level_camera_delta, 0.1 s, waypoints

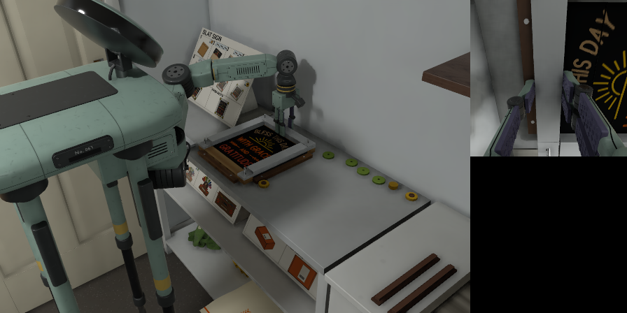R 143 807 1403, 0 100 0, -82 0 -58, 35. Base. Camera 848, -3 55 84, 100 5 0

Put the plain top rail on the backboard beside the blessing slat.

R502500500500499500508 B500500500
